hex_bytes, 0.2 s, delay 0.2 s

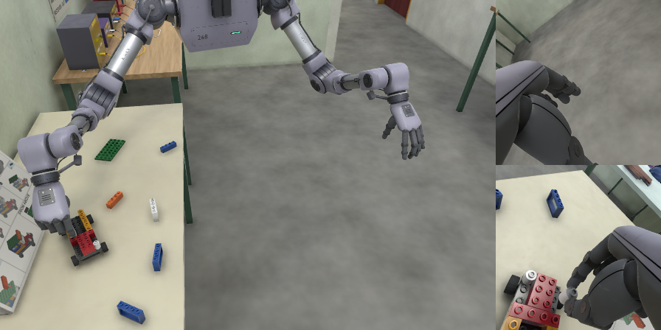R -466 743 658, 0 100 0, 38 0 -93, 3, tips 14 33 124, 21 58 125, 5 45 63, -12 42 56, -28 40 51. L 478 712 994, 0 100 0, -35 0 94, 96, tips 15 12 123, 26 -105 124, 5 -106 125, -16 -106 122, -40 -102 103. Base. Camera 846, 0 62 78, 100 0 0

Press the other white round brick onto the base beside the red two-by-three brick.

8008008007F6804800FFF81D7FA7FF8008008008008008007FF80C8018008008008008008008008008000008008008008008008008008008008008008008008008007EC7A7841
